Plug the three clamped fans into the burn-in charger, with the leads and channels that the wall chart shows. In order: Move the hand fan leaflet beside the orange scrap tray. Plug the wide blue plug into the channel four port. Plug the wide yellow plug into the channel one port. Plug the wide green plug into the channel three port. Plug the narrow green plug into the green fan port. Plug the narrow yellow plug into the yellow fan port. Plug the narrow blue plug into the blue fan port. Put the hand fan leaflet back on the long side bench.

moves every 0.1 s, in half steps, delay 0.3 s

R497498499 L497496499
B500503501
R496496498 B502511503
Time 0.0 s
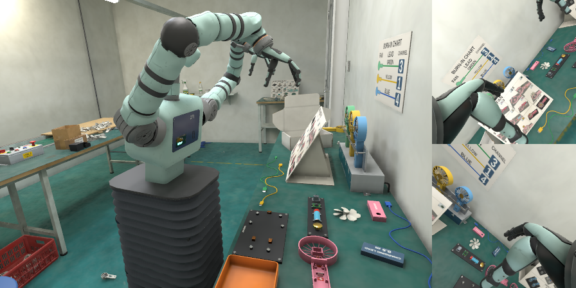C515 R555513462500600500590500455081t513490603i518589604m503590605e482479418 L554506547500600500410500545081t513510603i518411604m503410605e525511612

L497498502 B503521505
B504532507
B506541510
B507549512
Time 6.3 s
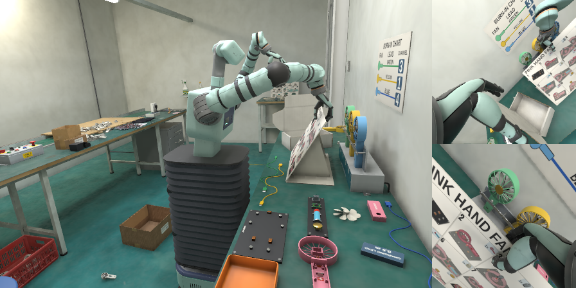C515 R620562548468594511589534469024t513522604i518557605m504560605e559507498 L590506637500600500405500531081t513510603i518411604m503410605e552511697

hold
Rt500505500i500498500m500497500
Rt500506500i500496500m500495500
Rt500506500i500496500m500495500
Rt500505500i500496500m500495500
Rt500505500i500496500m500495500
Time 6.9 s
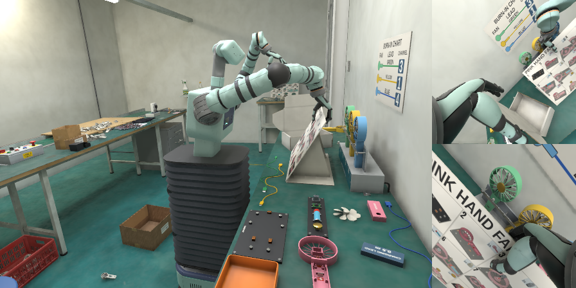C515 R619564548468594511589534469029t512518605i518560605m504561605e559508498 L590506637500600500405500531081t513510603i518411604m503410605e552511697

Rt500505500i500496500m500494500
Rt500505500i500496500m500494500
Rt500505500i500496500m500494500
Rt500505500i500495500m500494500
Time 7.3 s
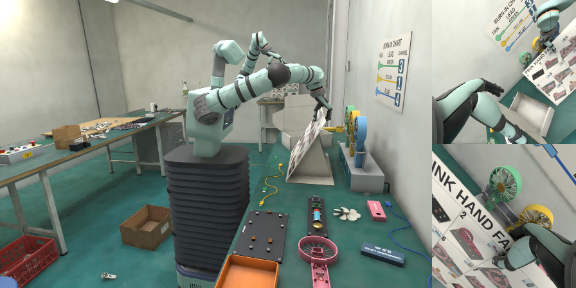C515 R619563548468594511589534469017t513525605i518555605m504554606e559508498 L590506637500600500405500531081t513510603i518411604m503410605e552511697

Rt500506500i500495500m500494500
Rt500500499i500495500m500494499
Ri500495500
Ri500495500m500499499
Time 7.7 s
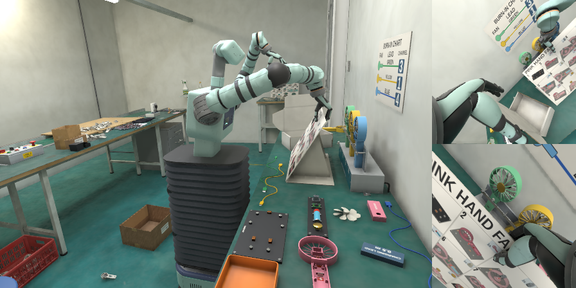C515 R619563548468594511589534469006t513530605i518550605m504547606e559508498 L590506637500600500405500531081t513510603i518411604m503410605e552511697

Rt501509498i500497499m500497499
R496496498t502523492i499490495m500494497
R496496498t504533484i498484490m501490494
Rt504534481i498481489m501488493
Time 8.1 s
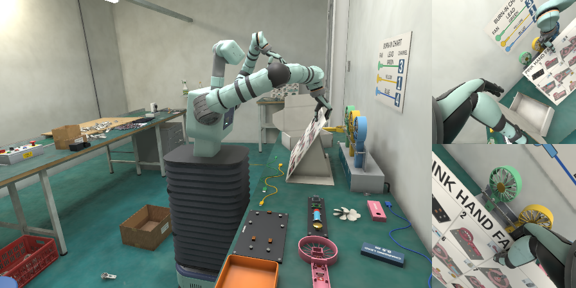C515 R619564548468594511589534469002t513529605i518545606m503543606e559508498 L590506637500600500405500531081t513510603i518411604m503410605e552511697

Ri498480489m501487492
Rt504531482
hold
hold
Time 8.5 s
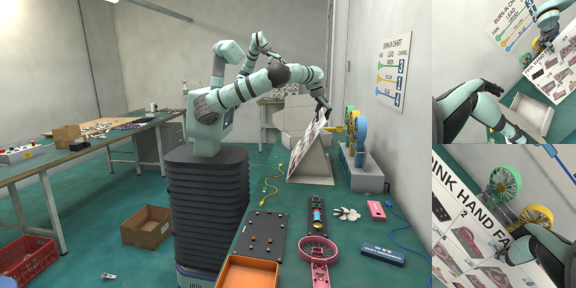C515 R619563548468594511589534469000t513534604i518543605m506544606e559508497 L590506637500600500405500531081t513510603i518411604m503410605e552511697

R486492500
R475484505
R462478509502500499500
R455472512
